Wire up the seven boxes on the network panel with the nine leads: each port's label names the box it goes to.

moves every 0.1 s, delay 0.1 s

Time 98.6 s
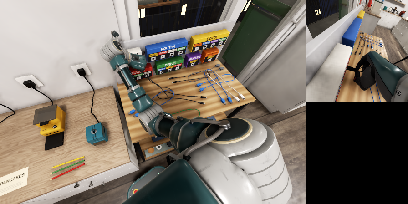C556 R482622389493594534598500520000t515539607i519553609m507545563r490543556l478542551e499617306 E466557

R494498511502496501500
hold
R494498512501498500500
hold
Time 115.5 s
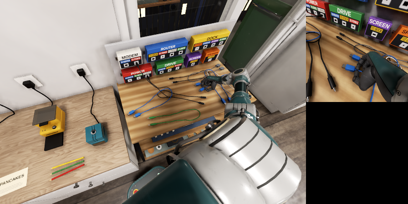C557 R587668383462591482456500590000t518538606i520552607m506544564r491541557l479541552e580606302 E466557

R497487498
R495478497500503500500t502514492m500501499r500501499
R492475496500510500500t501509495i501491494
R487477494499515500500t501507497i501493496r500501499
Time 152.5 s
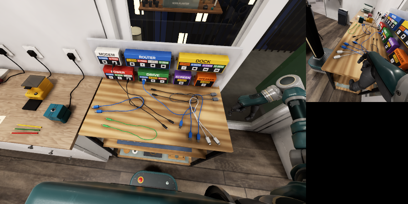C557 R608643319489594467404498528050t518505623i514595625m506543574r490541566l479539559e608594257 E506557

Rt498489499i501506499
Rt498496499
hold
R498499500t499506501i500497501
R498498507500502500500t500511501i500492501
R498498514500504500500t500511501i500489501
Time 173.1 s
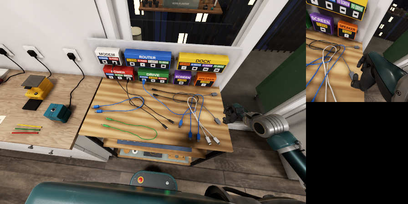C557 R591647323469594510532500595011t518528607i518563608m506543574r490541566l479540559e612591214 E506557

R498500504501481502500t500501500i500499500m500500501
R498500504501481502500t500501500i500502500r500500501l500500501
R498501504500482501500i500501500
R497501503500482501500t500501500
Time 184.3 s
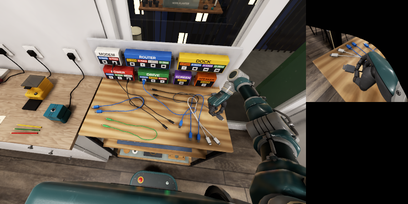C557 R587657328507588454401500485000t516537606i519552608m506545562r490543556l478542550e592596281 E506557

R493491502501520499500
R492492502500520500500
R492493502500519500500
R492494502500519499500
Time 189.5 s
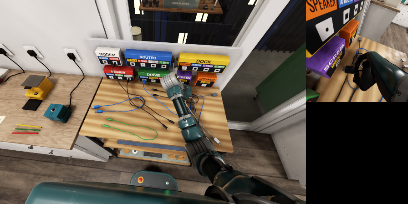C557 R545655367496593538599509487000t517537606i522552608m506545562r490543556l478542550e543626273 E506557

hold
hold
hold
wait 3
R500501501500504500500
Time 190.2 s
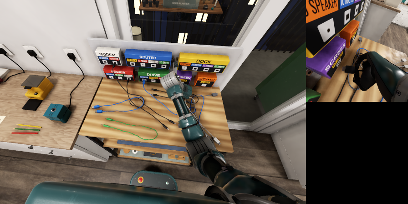C557 R545655367496593538599509487000t517537606i522552608m506545562r490543556l478542550e544626274 E506557

R500502503499508500500
R500501504499511501500
R500501503500512501500e495492513
R499501502500510500500
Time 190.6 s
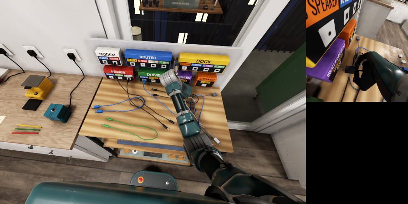C557 R546656369501593537596510472000t517537606i522552608m506545562r490543556l478542550e541623278 E506557

R500500501500508500500e501492511
R500500501500506500500
R501500501500504500500
R500501500
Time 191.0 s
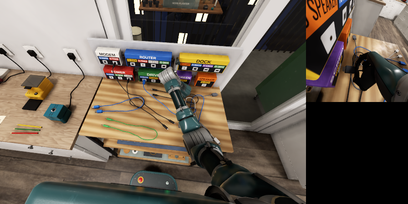C557 R547656369504593537592510463000t517537606i522552608m506545562r490543556l478542550e541621281 E506557

R499500500
hold
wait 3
R500499501501500501500
R500499502
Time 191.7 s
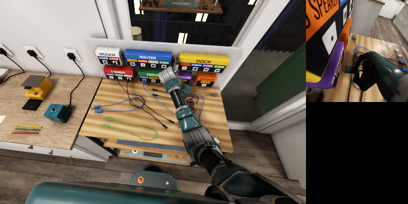C557 R547657370504593537592511463000t517537606i522552608m506545562r490543556l478542550e541621282 E506557

R500499502
R499499503
R499499503e503496506
R499499503e506496506
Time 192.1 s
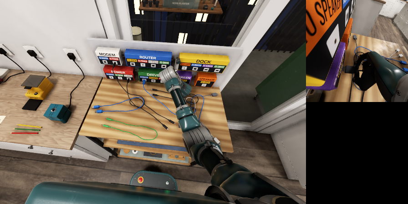C557 R547657371503593537592512463000t517537606i522552608m506545562r490543556l478542550e541620283 E506557

R500500503e506495506
R500499503t502509496i499492495e504495505
Rt503511494i499490493
Rt503512493i501488492
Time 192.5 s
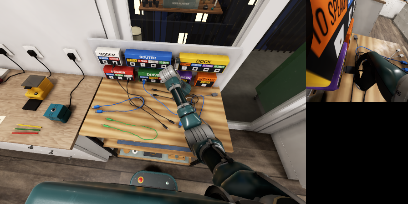C557 R547657372503593537592511463000t515537606i519552608m506545562r490543556l478542550e543619284 E506557

R499499501t504514492i503487491
Rt504515491i503486490
Rt504516491i503485490
hold
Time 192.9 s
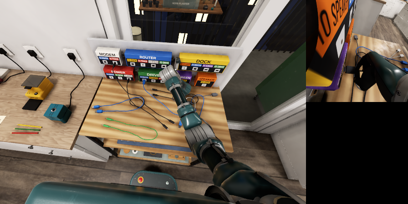C557 R547657373503593537592511463000t515538606i519552608m506545562r490543556l478542550e543619284 E506557

R499497501
R498494502
R497492503
R497491503501499500500
R498493505
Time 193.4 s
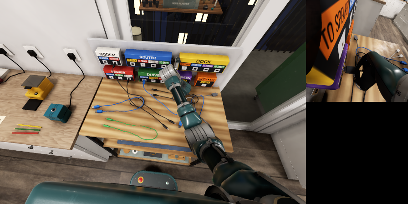C557 R547656373503593537592511463000t514538606i519552608m506545562r490543556l478542550e543618285 E506557

R498495506502498500500
R498497507503498499500
R499498508503498499500
R498497510
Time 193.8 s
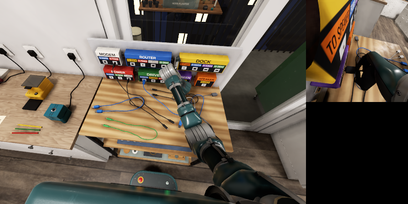C557 R547654374503592539593512465000t513539606i519552608m506545562r490543556l478542550e543619286 E506557

R498497511503498499500
R498498510503498499500
R500497511
R500497512502498500500
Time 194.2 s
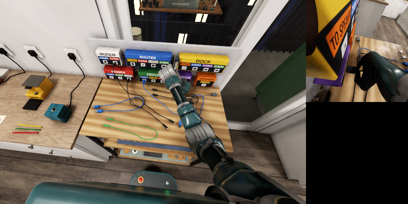C557 R546654376503591541594512467000t513539606i519552608m506545562r490543556l478542550e544618286 E506557

hold
hold
hold
R500498510
R500498507t506513492i503486491
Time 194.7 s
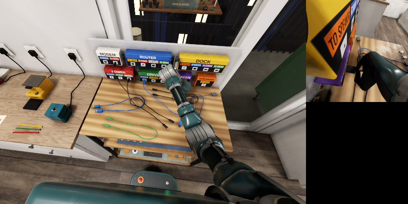C556 R546654376503591542594512468000t513539606i519553608m506545562r490543556l478542550e544619286 E506557

R500498504t506513493
R499498502t506512493i503487492
R499498500
R499498498t505512493
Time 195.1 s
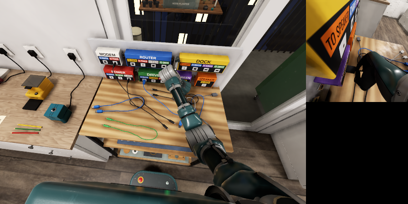C557 R546654375503591542594512468000t514538606i519552608m506545562r490543556l478542550e544619284 E506557

R498498497
hold
Rt505512493i503488492
hold
hold
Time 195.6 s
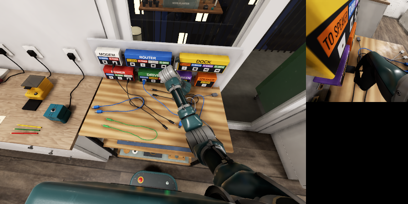C557 R546654374502591542594512469000t515538607i519552608m506545562r490543556l478542550e544620282 E506557

Rt504510494i502491494m500500501r500500501l500500501
R499498498t503500498i500502498m500499505r500499502l501499503
Rt502489500i498514499m500499509r500498505l501497507
Rt501487500i498518500m500499509r500498508l501498507
Rt500487502i498516501l500499505
Rt500493500i499507500m500500503r500499505l500499502
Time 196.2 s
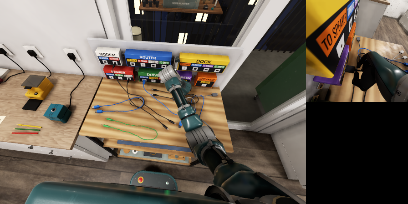C557 R546653374502590543594512469014t516527607i517567608m507544572r490541563l479539558e544620283 E506557

Rr500500502l500500501
Rr500500501
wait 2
R499498499
hold
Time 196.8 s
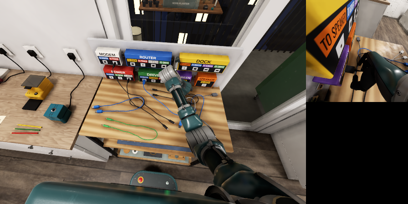C557 R546654374502590543594512469020t517523606i517571607m507544574r490541566l478539559e544620282 E506557

R500495496
R501489490
R506486484500497500500
R513485481500492500500
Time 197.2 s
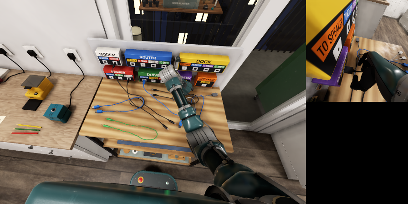C557 R547650371502590543594512469020t517523606i517571607m507544574r490541566l478539559e547622280 E506557

R519488482500488499500e531508481
R520491486500484499500
R519494490499482499500
R519496492499482499500
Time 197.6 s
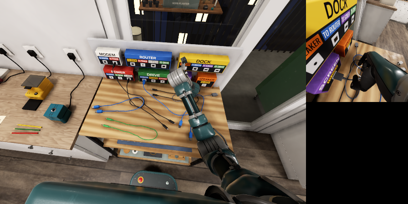C557 R554646364494591542599511489020t517523606i517571607m507544574r490541566l478539559e560625271 E506557

R520497493500482499500
R521497494500482499500
R521498495500482499500
R521498497501481499500e533492483
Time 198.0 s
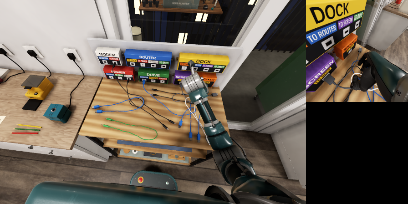C557 R563645361485591538598510516020t517523606i517571607m507544574r490541566l478539559e573624263 E506557

R521499498501481499500e533490483
R521499498500482499500e531489484
R521500498500482499500
R521499500501482499500
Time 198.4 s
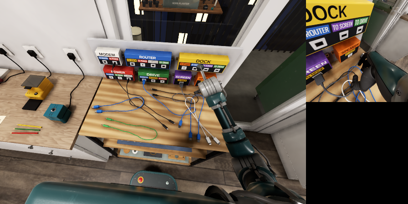C557 R572645360476592532590508543020t517523606i517571607m507544574r490541566l478539559e586619255 E506557

R521500501501482499500
R521501501501482499500
R521501502501482499500
R521501503501482499500
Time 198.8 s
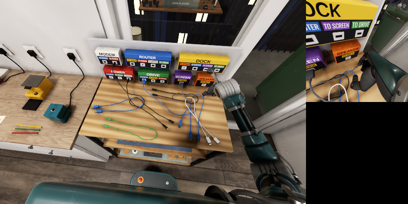C557 R580645361470592527577507563020t517523606i517571607m507544574r490541566l478539559e593615251 E506557

R521501504501482500500
R520502504501482500500
R519504504501481499500
R519504505501481499500
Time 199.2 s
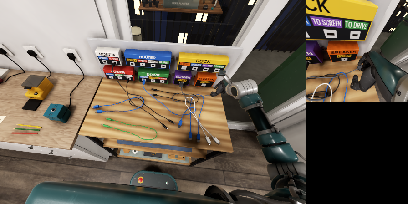C557 R590646362464592517554505584020t517523606i517571607m507544574r490541566l478539559e602606250 E506557

R519505507502482499500
R518506508502482499500
R516507508502482499500
R515508509502481499500
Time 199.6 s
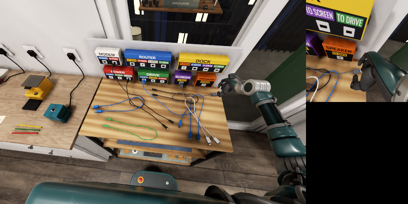C557 R599649365462592508529503596020t517523606i517571607m507544574r490541566l478539559e603602256 E506557

R514509509502481499500
R511511510502482499500
R508511509502484499500
R505511507501486499500
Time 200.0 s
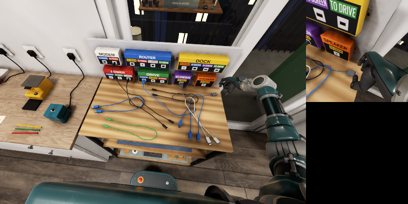C557 R605653369461592501506501600020t517523606i517571607m507544574r490541566l478539559e599601266 E506557

R504511505501490499500
R502511504501493499500
R500510503501496499500
R498508503
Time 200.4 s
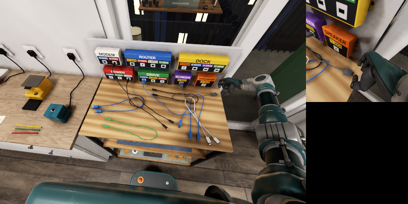C557 R608659371462592496489500599019t517523606i517569607m507544574r490541566l478539559e594597279 E506557

R498506502
Ri499504501
Ri499505501
Ri499506501
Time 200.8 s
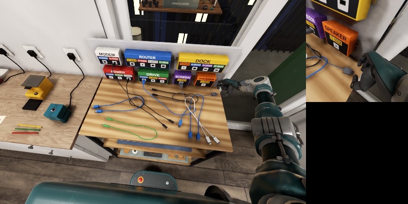C557 R608661372462593497488498599019t517523606i517568608m507544574r490541566l478539559e592596282 E506557

Ri499506500
hold
Ri499506500
R496500501t500501500i499500500
R493500498t500504499i500497499m500500499r500500499l501500499
R491500496t501506499i501494498m500500497r500500497l501500497
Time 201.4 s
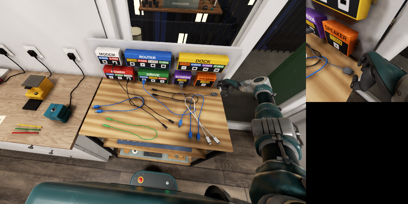C557 R607662372462593498488498599018t517523606i517568608m507544574r490541566l478539559e592598281 E506557

R493500495t500501500i500502500m500500501r500500501l500500501
R496498494
R497498495499500500500i499504501r500500502l500500502
hold
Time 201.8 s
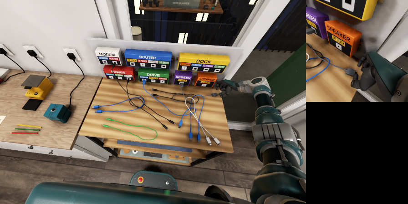C557 R605662370463593496488499599016t517526606i517568607m507544574r490540566l478539559e593599277 E506557

hold
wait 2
R499499498
R499499497
hold
